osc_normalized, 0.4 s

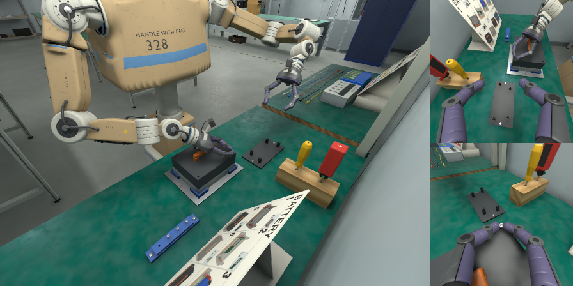R 399 2 107, 49 71 -50, 82 -57 0, 6, tips 0 -11 146, 0 11 146. L 440 202 243, 13 -76 -64, -98 -18 0, 62, tips 0 40 146, 0 -39 146. Base. Camera 738 -422 578, -55 55 -63, 70 71 2

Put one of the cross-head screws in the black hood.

[-0.002, 0.001, -0.009, 0.000, 0.000, 0.000, 0.96, 0.000, 0.000, 0.000, 0.000, 0.000, 0.000, 0.000, 0.000, 0.000, 0.000, 0.000, 0.000, 0.01, 0.000, 0.000, 0.000, 0.000, 0.000, 0.000, 0.000, 0.000, 0.000]
